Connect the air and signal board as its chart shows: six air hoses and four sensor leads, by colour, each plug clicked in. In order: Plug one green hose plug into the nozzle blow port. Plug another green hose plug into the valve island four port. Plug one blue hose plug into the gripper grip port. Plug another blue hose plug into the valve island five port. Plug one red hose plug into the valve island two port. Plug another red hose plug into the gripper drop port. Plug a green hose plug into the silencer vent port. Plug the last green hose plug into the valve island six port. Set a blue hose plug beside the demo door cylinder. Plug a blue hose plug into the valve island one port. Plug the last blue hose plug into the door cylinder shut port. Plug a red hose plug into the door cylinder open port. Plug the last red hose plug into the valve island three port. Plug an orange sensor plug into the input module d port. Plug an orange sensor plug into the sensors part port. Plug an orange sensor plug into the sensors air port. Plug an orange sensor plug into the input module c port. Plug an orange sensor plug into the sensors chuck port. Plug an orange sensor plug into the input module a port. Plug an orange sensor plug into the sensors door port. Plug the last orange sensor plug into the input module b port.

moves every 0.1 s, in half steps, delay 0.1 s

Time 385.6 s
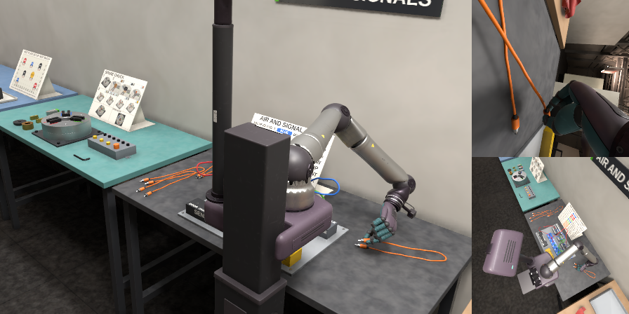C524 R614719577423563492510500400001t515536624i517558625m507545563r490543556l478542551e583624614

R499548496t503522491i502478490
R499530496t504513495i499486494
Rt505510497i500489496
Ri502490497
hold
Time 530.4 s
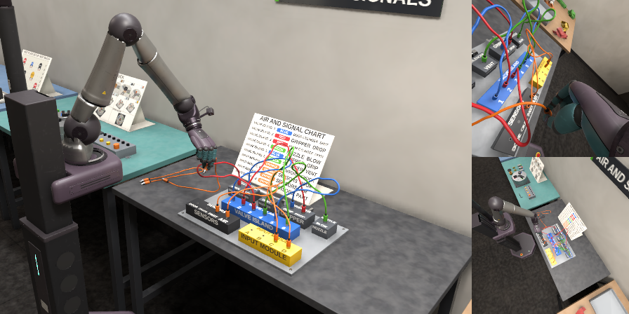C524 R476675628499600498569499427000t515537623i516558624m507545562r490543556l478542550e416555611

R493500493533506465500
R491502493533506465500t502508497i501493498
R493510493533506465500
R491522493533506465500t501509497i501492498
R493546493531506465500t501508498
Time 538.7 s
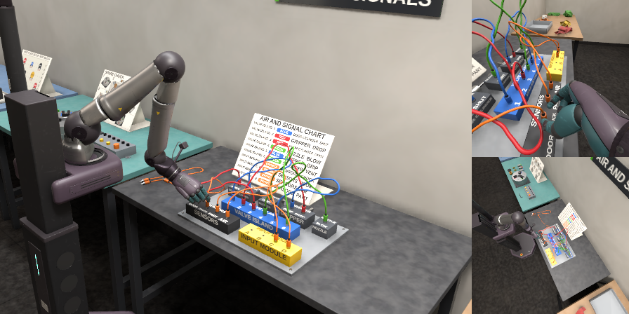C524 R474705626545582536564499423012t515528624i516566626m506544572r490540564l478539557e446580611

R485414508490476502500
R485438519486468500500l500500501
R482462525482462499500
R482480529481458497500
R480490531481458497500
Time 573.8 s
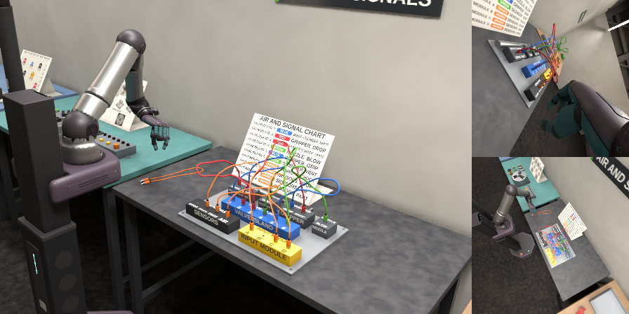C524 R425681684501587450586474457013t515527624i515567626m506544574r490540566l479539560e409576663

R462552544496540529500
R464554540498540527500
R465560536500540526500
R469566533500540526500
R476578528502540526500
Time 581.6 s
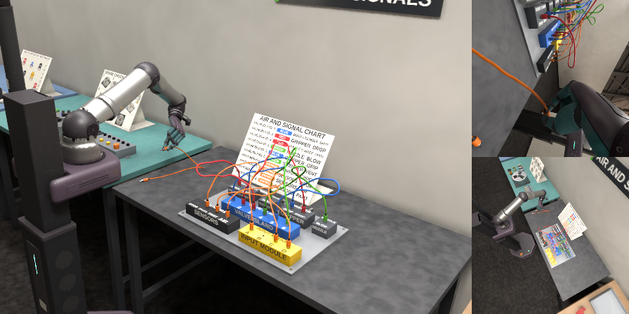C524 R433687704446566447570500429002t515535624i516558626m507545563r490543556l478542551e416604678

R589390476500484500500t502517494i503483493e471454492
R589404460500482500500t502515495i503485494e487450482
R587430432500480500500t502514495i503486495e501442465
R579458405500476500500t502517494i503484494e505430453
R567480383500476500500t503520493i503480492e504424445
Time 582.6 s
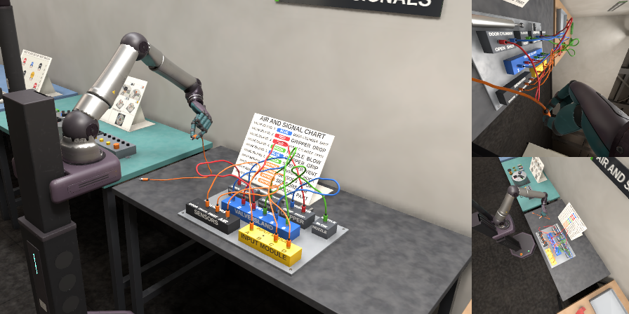C524 R464663671464565434588501452001t514536624i517557625m507545563r490543556l478542551e411575661

R535496369521492491500e482432422
R525496383532500485500
R516494405538510482500
R503494425539514480500
R497494442539518478500
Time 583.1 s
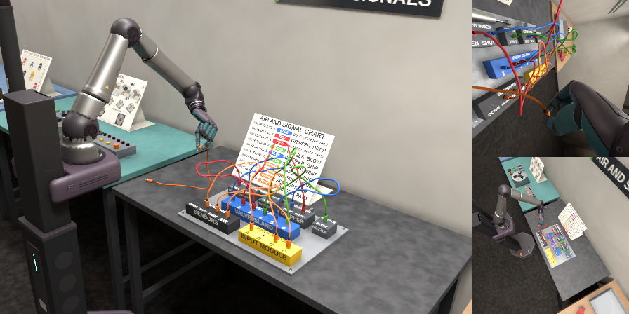C524 R471663645472577443590501457001t515535624i516557625m507545563r490543556l478542551e407561645

R489496451539520478500t505527488i505475488
R484496460539520478500t504519493i503482493l500500499
R481496469539520476500t503513495i502487495
R482496474539520474500
R483496480537520474500l501500500
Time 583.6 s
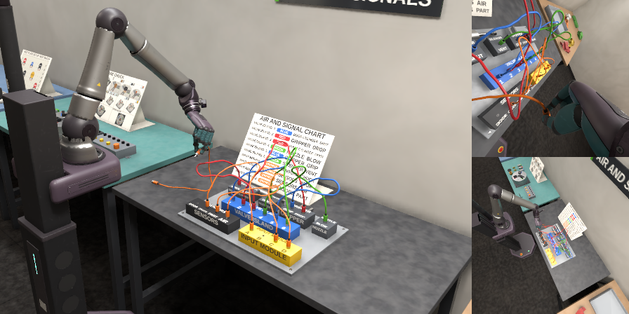C524 R469663636480594471583500445001t516535624i516558625m507545563r490544556l478542550e400553632

R483496484536520472500
R486498488534520473500
R487498492534520471500
R487500494534520471500
R489500496532520469500
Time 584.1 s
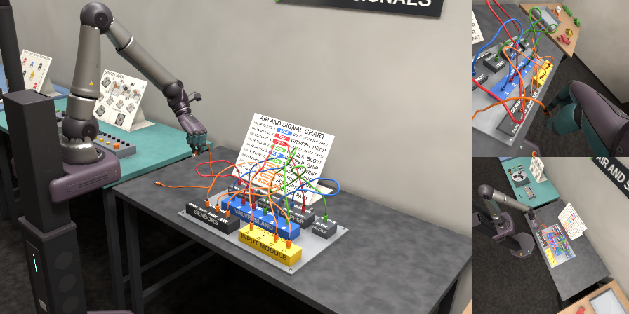C524 R467663635498600498574500433002t516534624i516558625m507545563r490544556l478542550e391548623

R489500494532520469500
R487500496531520467500
R487502496531520467500
R488504498529520465500
R489514496527520464500
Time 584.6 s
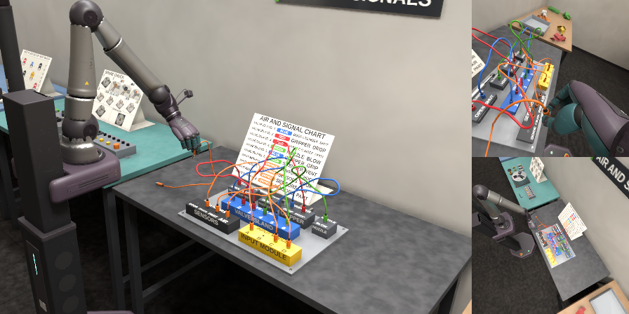C524 R465663635523595519564500423002t516534624i516558625m507545563r490544556l478542550e385547618

R490530498527520464500
R490552498525518464500
R492572499521516468500
R492590501518514471500e599564629
R494608501515510479500e618590636
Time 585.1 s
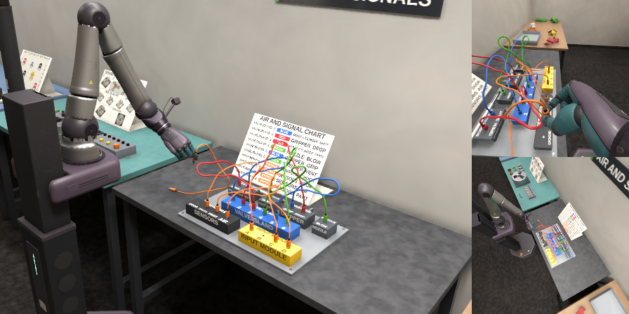C524 R464670635549582530553499415002t516534624i516558625m507545563r490544556l478542550e390550629

R496626501512506488500e628616634
R496630501e621632617
R496626499t501515495i503485494
R498610498t501519494i503482493
R502592498t502521492i504479491
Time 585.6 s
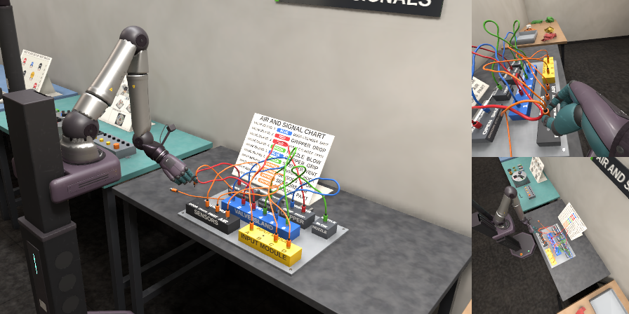C524 R464695635558575533549500413002t516534624i516557625m507545563r490544556l478542550e415573656

R509562503t502520493i504480492
R515536508t501513496i502486495
R513514506
R509504503t504513496
hold
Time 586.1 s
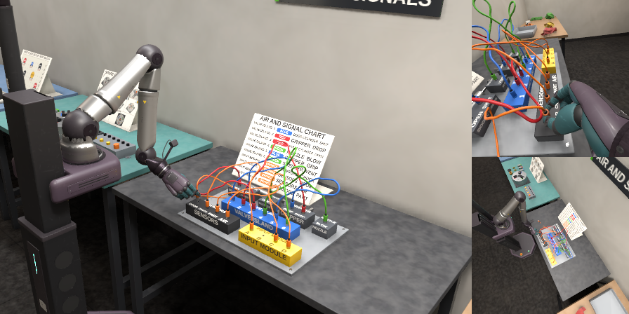C524 R466708636558575533549501413002t513535624i517557625m507545563r490544556l478542550e424587663

Rt503515496
hold
hold
hold
R498502498t502515495i502485495
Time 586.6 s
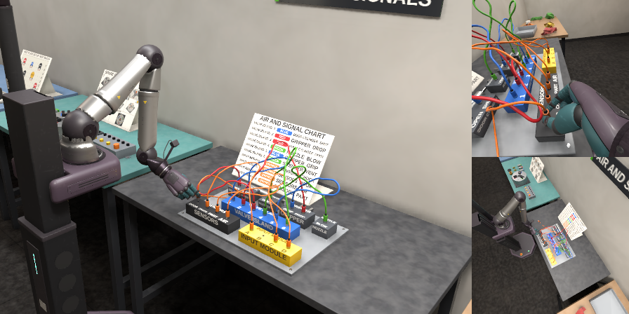C524 R467708637558575533549501413002t514534625i516557625m507545563r490544556l478542550e424587662

R498506498
R498508498
R498510498
R498510498
R500512498
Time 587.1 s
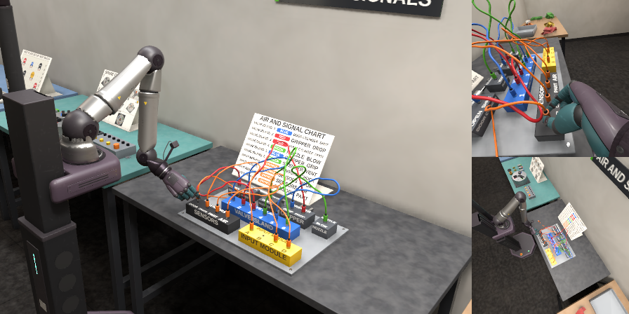C524 R466710637558575533549501413002t514534625i516557626m507545563r490544556l478542550e425588663

hold
R500506498t503518494i503483493
Rt503521493i504480492
Rt503524491i504477490
Rt503527489i503474488
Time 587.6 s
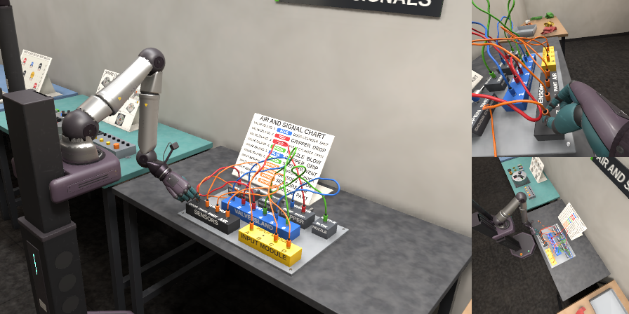C524 R466711637558575533549501413001t515535625i518557626m507545563r490544556l478542550e425590664

Rt503529487i501471485
Rt504531485i503469483
Ri505469484
Rt505531486
Rt506533484i506466481
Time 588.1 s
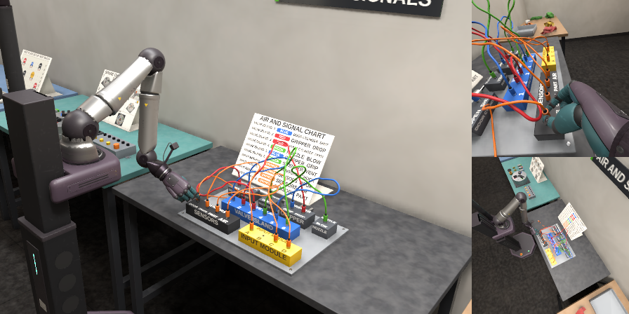C524 R466711637558575533549501413000t514536624i517557626m507545563r490544556l478542550e425590664

R497504494t506534483
R497506492
R495512495
R496516499
R496518501
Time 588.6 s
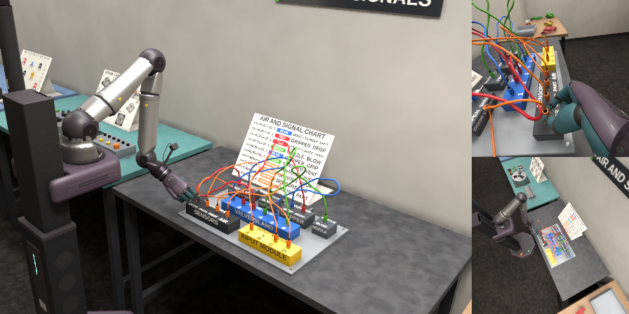C524 R466712636558574533549500413000t515536624i516557626m507545563r490544556l478542550e426591664

R496520503
R496522503
R497522505
R497518505
R497518505
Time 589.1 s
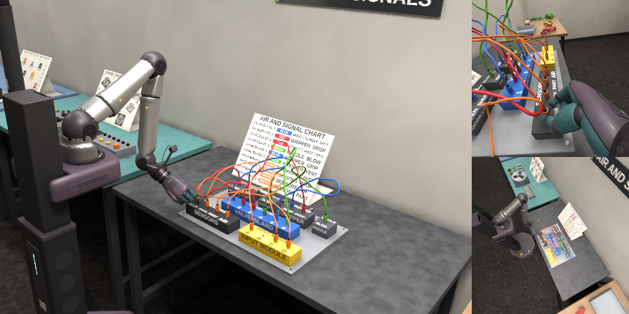C524 R466713636559574533548500412000t517536624i517557626m507545563r490544556l478542550e427594665

hold
R499514504
R503506504
R502502502
R502502502
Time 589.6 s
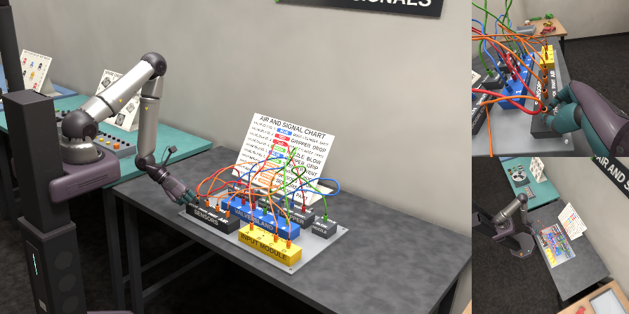C524 R465714636559574532548500412000t519537624i516557626m507545563r490544556l478542550e427594665

hold
hold
R504498501
R504494499
hold
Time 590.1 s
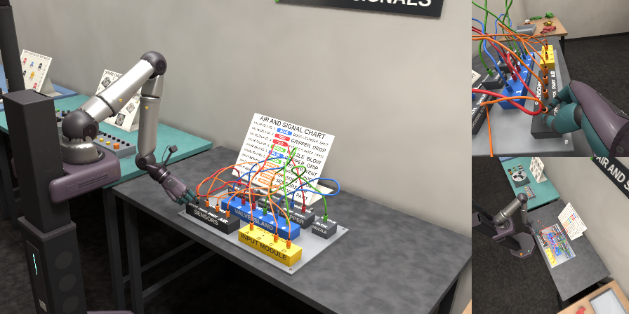C524 R465714636558575532549500413000t518536624i516557626m507545563r490544556l478542550e426593665

hold
hold
Rt501518494i503481493
Rt501500500i500499500
Rt500498500i500502500
Rt500496499i500503499
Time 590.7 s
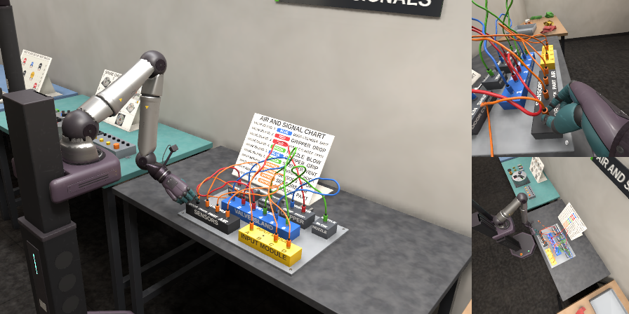C524 R465713636558575533549501413002t518535624i516559626m507545563r490544556l478542550e426593664

Rt499492500i499508499m500500502r500499502l500499501
Rt498492500i499508499m500498506r500497504l500499503
Rt498496501i499505500m500499504r500498507l501498506
Rt499499500i500501500m500499506r500500504l501499504
R495490495i500499500m500501504r500500502
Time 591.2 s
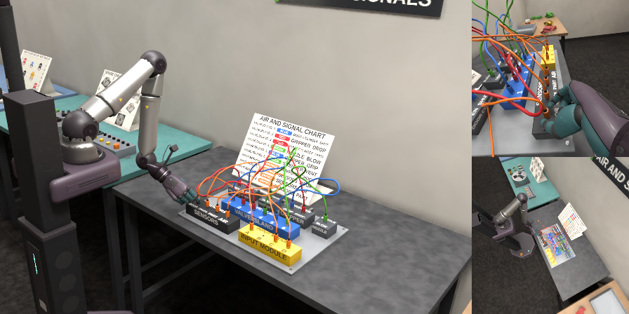C524 R466713636558575533549501413014t515527624i515568625m507544567r490541561l479540555e426592664

R486474490m500501504r500500502l500500502
R476452488498502502500m500500502
R468432487497504505500m499500502r500500502
R469432499492510511500r500500502l500500502
R476448516487516522500m500500502
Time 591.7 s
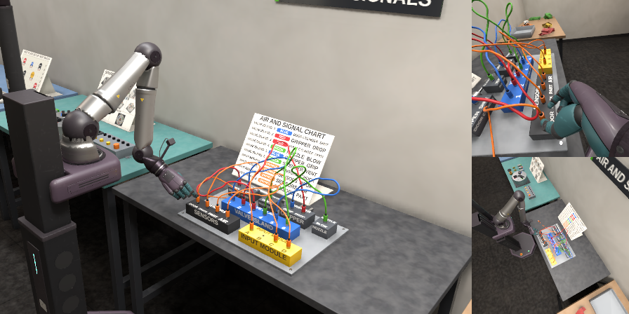C524 R462705634557576531547500412013t516527624i515567625m506544572r490541564l478540557e423585662

R481470535484522531500r500499501
R483484549485526537500r500499501
R482492557488526538500l501499501
R481496560490526540500
R482498555490526540500
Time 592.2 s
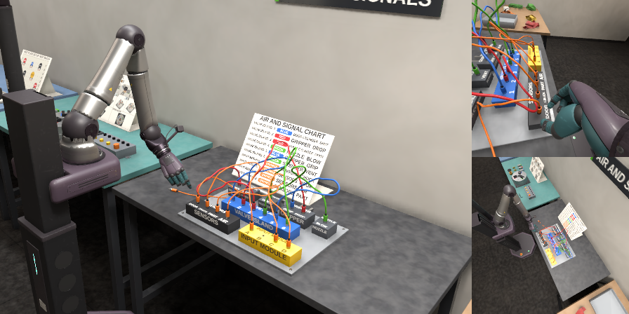C524 R457699642543589514532499405013t516527624i515567625m507544574r490540566l479539560e410569655

R482500555490526542500
R482500553492526542500
R482500553492526542500
R484500551494526541500
R484500551496526543500
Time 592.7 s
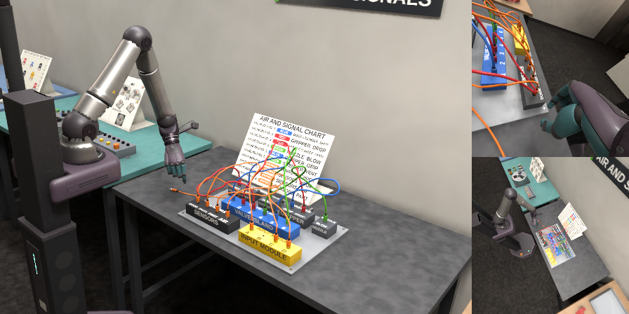C524 R453700653517599502514500401013t516527624i515567625m507544574r490540566l479539560e417569649

R484500551498526543500
R485500551500524542500
R485500549500524540500e566548480
R485500549502526540500e578556468
R485502549504526540500e587566458
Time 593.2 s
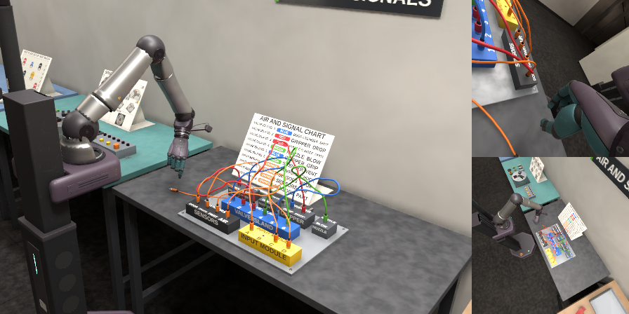C524 R448700665487599500495500400013t516527624i515567625m507544574r490540566l479539560e428576647

R485502547506526542500e584572457
R483504547508526541500e582582455
R485510547508526541500e578592456
R485520545510526539500e574604456
R484534543512526539500e570616457
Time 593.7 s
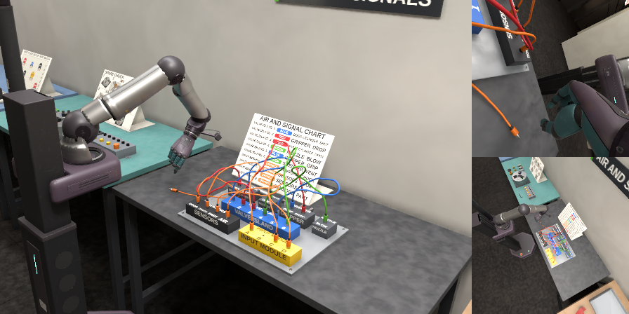C524 R444701676459591510476500403013t516527624i515567625m507544574r490540566l479539560e445592638

R486544541512524537500e560624458
R487552534513524534500e549622464
R490558526512520528500e538618468
R492564515510516523500e528612469
R493560509508510515500e519596477
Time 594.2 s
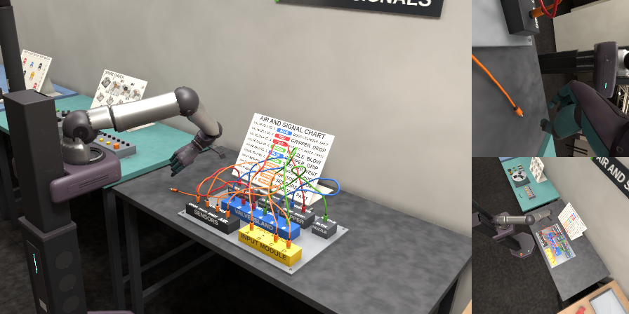C524 R441710684441577525460500408013t516527624i515567625m507544574r490540566l479539560e457616630

R496550503e510570486
R498534500e505546493
Re502524500
hold
hold
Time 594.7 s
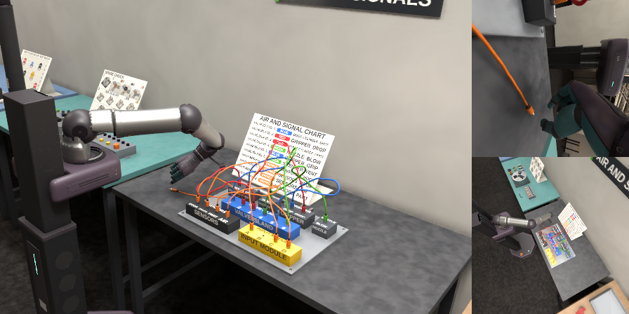C524 R441719685438573529457500409013t516527624i515567625m507544574r490540566l479539560e460630626

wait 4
R498500500
hold
hold
R498514498503500506500t500502500i501498500
R500528498504500514500t500507498i501492498m500500499r500500498l500501498
R499540496507500521500t500502500i500497500m499500500r500500499l500501500
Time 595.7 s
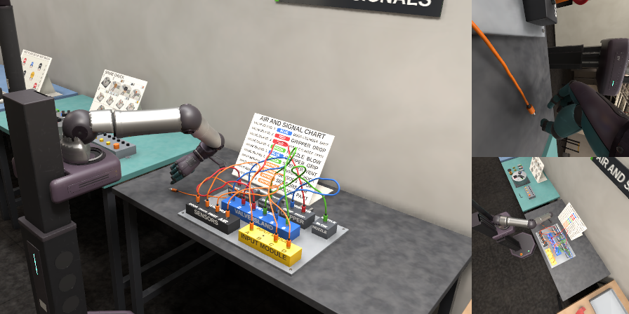C524 R441719685438573530457500410013t516527624i515566625m507544574r490540566l479539560e460631626

R502544498509500521500t500507498i501493498m500500498r500500498l500500499
R499542496508500515500t500500501i500501500m500500501r500500501l500500501
R500536498t500506499i500494499m500500499r500500499l500500499
R498526498t499498501i499502501m500500501r500500501l500500501
R498518498t499496501i499504501m500500501r500500501
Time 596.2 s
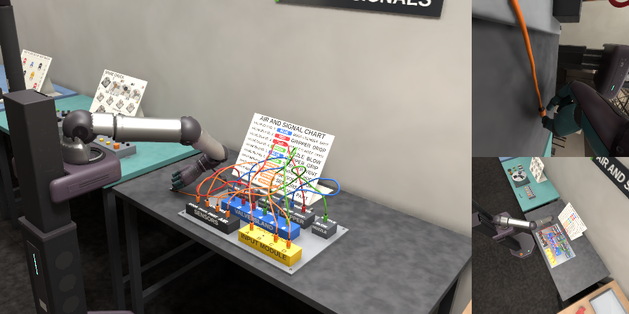C524 R441727685429563533458500409003t516533623i516560624m506544573r490540565l479539559e459642628

R498510498500500500500t500494501i499506501
hold
Rt500499500
hold
Rt500505500i500496500
hold
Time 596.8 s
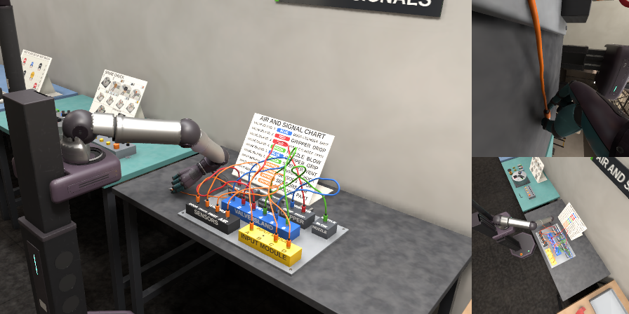C524 R440730685429562533458500409009t514529624i515564625m506544574r490540566l478539560e459644628

Ri501496500
Rt501504500i501494500
hold
Rt500499500
Rt500505498i501492497m500500499r500500499l501500499
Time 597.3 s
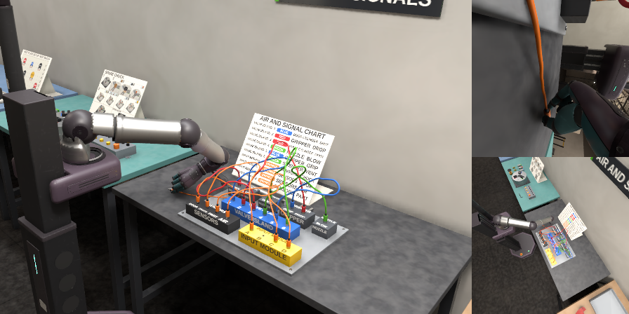C524 R440730685429562533458500409003t515535624i515561626m506544574r490540566l478539560e459644628

Rt501512496i502486495m500500497r500500497l501500497
Rt502517494i503483493
Rm500500497r500500497l501500497
Ri503483494m500500497r500500497
Rm500500497l500500498
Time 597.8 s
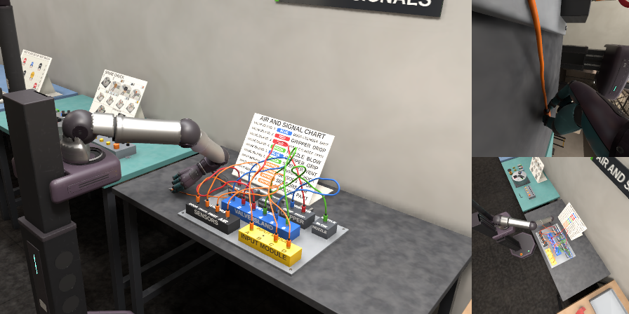C524 R440730685429562533458500409001t515536624i516559625m506544571r490540563l479539557e459644628

Rm500500497r500500497l500500498
hold
Rm500500497r500501497l500501498
hold
R500498500t502519493i503480492m500500497l500501498
R500480500t502521492i504478491m500500497r499501499
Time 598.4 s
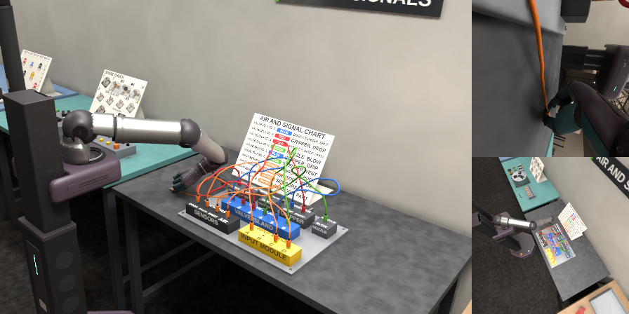C524 R440730685429562533458500409001t515536624i516559626m507544566r490541558l479540553e459644628

R500456500l500501499
R501420496t502515495i503484494m500501498r500501499l500501499
R506394489500498500500t502510497i502490496r500501499
R518378475502494500500r500501499
R530374461504488499500t501510497i501490497r500501499
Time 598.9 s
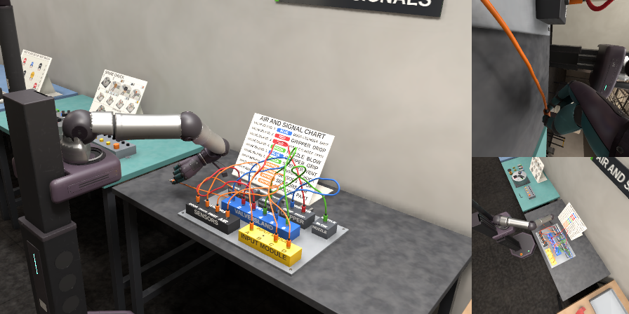C524 R441717684429563533458500409002t515535624i516559625m507545562r490542556l478542551e460637625

R543378449506482499500t501512496i501487496
R551384438508476499500t501514495i502485495
R558392430508472499500t502517494i503483493
R563398426510472498500t502519493i503481492e487410480
R565402423510472498500t503521492i504479491e469378509
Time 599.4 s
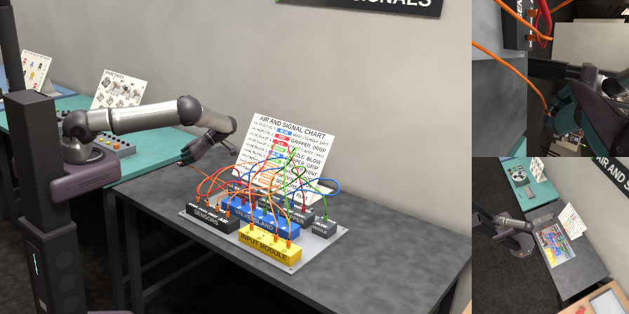C524 R451692672426562525472505404001t515536624i516559625m507545562r490543556l478542551e461620616

R565402423512472500500t503522492i504478491e449354540
R565402421512472500500t502519493i503481493e433354563
R567404421514474500500t503520492i502479491e425372576
R572412416516472502500t503518493i502480492e429404578
R578424411516470502500t503520492i501478490e445440565
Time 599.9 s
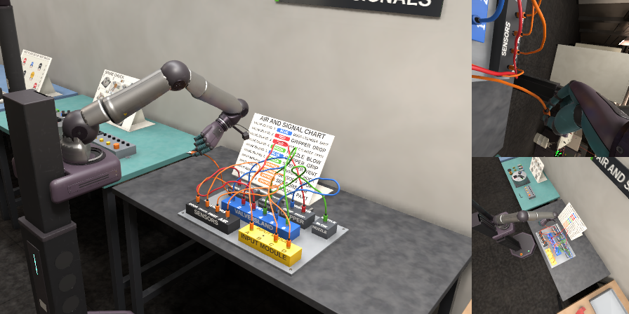C524 R466672655422560516491514401000t514537624i522559626m507545562r490543556l478542551e451592622

R582448402517466504500t505520492i498477489e477478532
R586470398515462506500t506520492e502504500
R589490393513460506500t509520492e521522479
R591498391511458506500t510520492i501478490e528530471
R589502391509456507500e528534471
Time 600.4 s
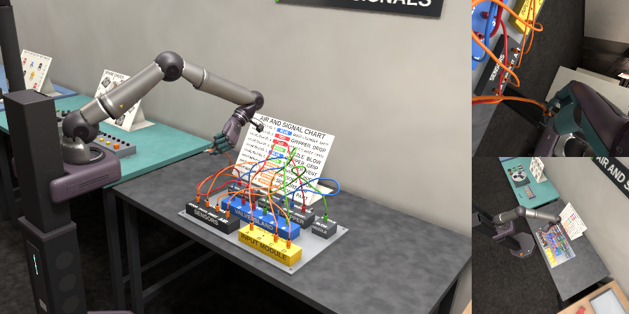C524 R483663634417556502515526405001t513536624i517558625m507545562r490543556l478542551e446586628

R587504394507454507500e526534474
R586504398505452505500e523532478
R582504400505452503500
R579504405503450504500t507522491
R577502405502450502500
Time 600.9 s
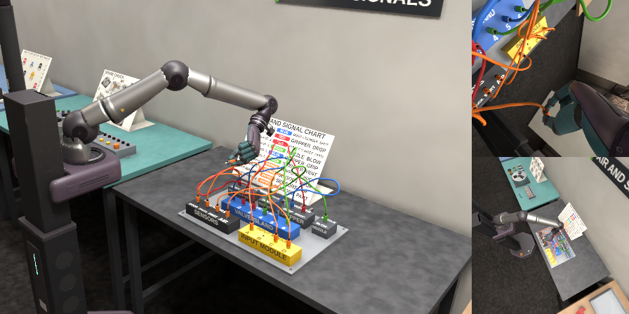C524 R502663612418553478544533416001t515536624i520558626m507545562r490543556l478542551e451592623

R576502403506452497500
R578500401511454492500
R574500404520462487500
R569498409530472481500
R555498423537484478500e491476429
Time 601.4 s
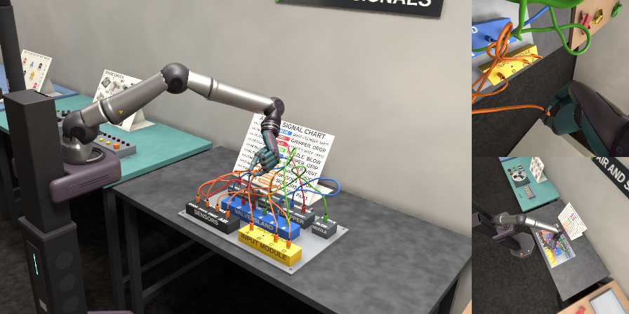C524 R519663591431558458569536437001t516536624i520558626m507545562r490543556l478542551e452592614

R541496439541494476500t508522491
R526496456542500473500
R516498469542504471500
R505498479540504470500e462454425
R498498488538506468500e454452424
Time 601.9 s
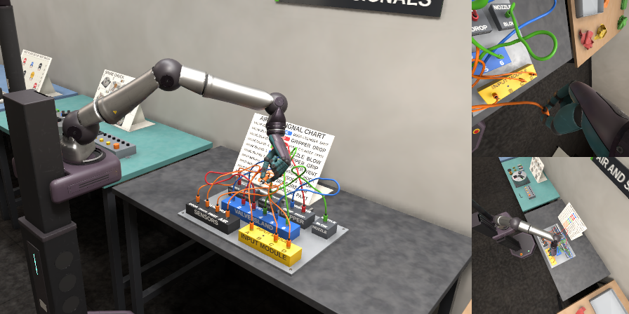C524 R527663581444579475578539451001t520535624i520558626m507545562r490543556l478542551e449586600

R493496495537506466500e448450425
R490496498535508464500e442452424
R488496500535508462500
R486496502532510461500
R484498502530510461500
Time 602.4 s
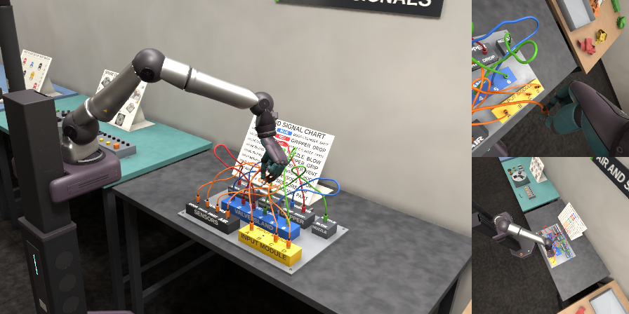C524 R527663580466594499585530456001t521535624i520558626m507545562r490543556l478542551e438576585

R484498502528512461500t502523491
R484498502528512461500e443470458
R484498502528514461500e445476460
R484500502528514461500
R484500502529516463500
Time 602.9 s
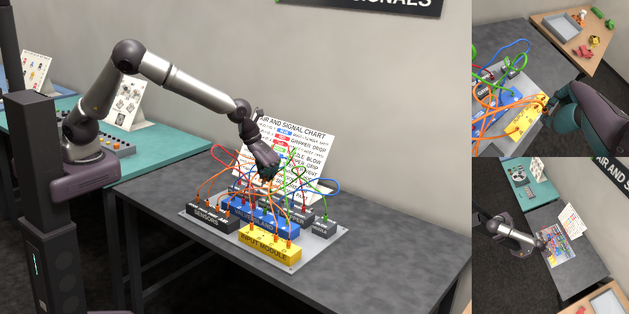C524 R525663581494598520587515453001t520535624i520558626m507545562r490543556l478542551e426568576

R484502502531516463500
R486508502531518465500
R486522502531518465500t502521492i499481492
R486542504531518467500t502523491i500479491
R486574504532516469500t502517494i500486495
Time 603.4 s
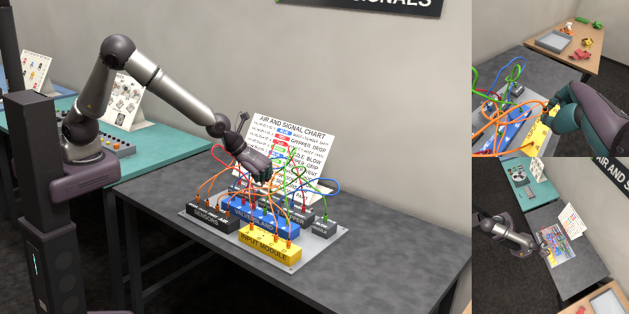C524 R524665583523589539583503445001t520535624i516558625m507545562r490543556l478542551e419564573

R488604502530514473500t501518493i503485494
R492624499521510481500t500520492i503482493
R494634499t500522491i504480492e590578505
R496630499
R498622498t499522491i503479491
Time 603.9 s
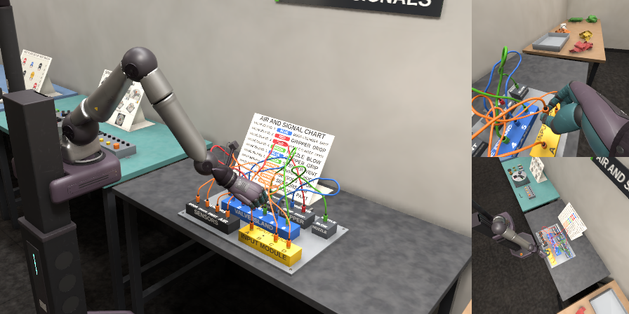C524 R523688584539577550579500439001t521536624i518559626m507545562r490543556l478542551e432573577

R500606498i500478490
R502586498e545568493
R507556495e528552488
R513532490e516534487
R511512492t504515495i499484494e507518493
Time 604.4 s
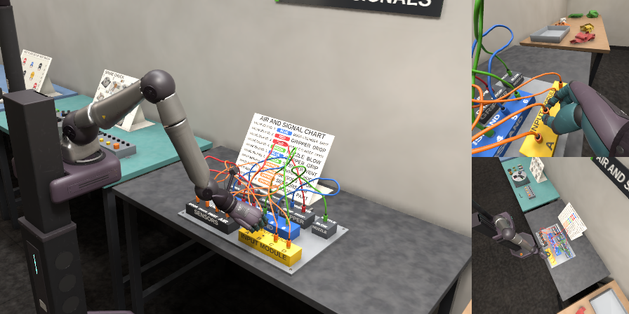C524 R524707583539577550579500439000t516537624i520559626m507545562r490543556l478542551e444589575

Rt505509497i498489496e504508497
hold
Rt504510497i500490497
Rt502511497i501491497
hold
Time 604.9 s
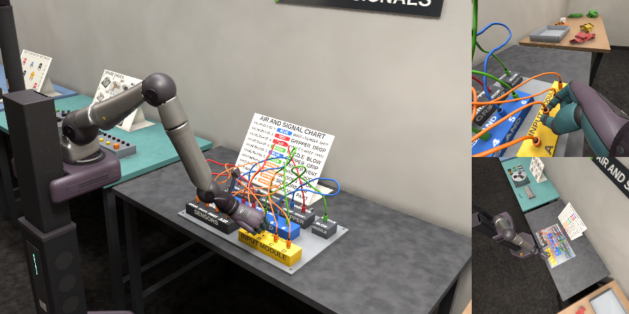C524 R526709582539577550579500439002t519535624i516558626m507545562r490543556l478542551e445591575

R498498498
Rt500512496
hold
R498498500
hold
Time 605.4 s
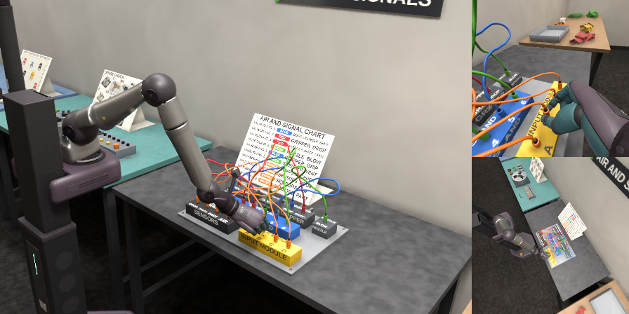C524 R526709582539577550579500438002t517535624i516559626m507545562r490543556l478542551e445591574

hold
R502500498
R505500495
R507504493
R505508495
R502510498502500500500
